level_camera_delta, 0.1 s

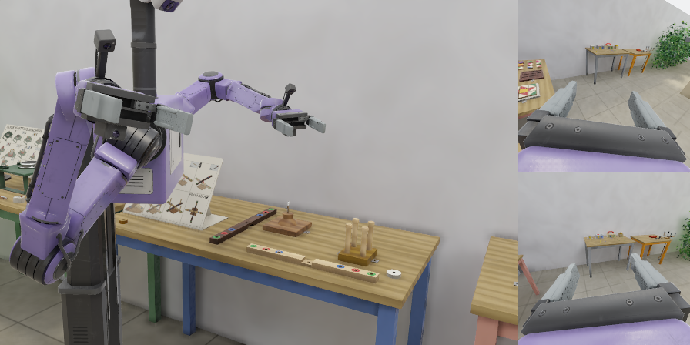R -136 67 608, 68 7 -73, -71 -21 -67, 94. L 137 170 1339, 43 16 -89, -90 6 -43, 94. Base. Camera 636, 1 22 98, 100 -3 0

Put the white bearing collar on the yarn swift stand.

R500500500 L500500500 B561500501
